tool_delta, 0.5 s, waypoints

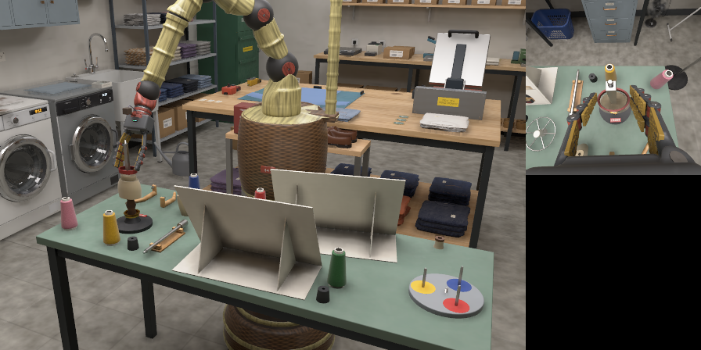R -463 570 1627, -20 82 -53, -93 1 36, 67. Base. Camera 805, 0 35 94, 100 -1 0

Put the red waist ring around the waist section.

R493500508499500500490 B500500500
